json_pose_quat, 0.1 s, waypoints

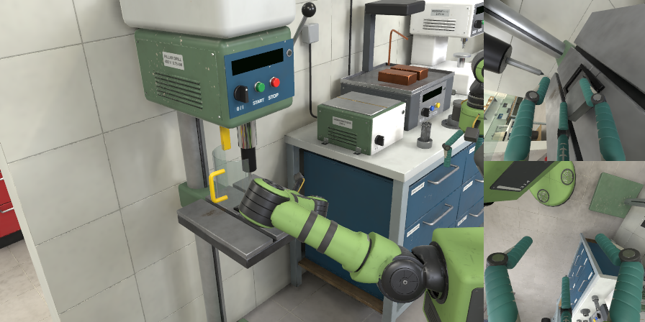R 286 0 251, 0 0 -100, 0 100 0, 102. L 510 509 50, 69 68 -24, 52 -70 -49, 55. Camera -647 438 727, 90 9 -43, 6 -100 -7
{"right": {"position": [0.286, 0.000, 0.251], "rotation": [0.000, 0.000, -1.000, -0.001], "gripper": 0.102}, "left": {"position": [0.510, 0.509, 0.050], "rotation": [0.373, -0.781, -0.098, -0.491], "gripper": 0.055}}

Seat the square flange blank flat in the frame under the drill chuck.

{"right": {"position": [0.286, 0.000, 0.250]}, "left": {"position": [0.508, 0.509, 0.046], "rotation": [0.371, -0.784, -0.099, -0.488], "gripper": 0.051}}
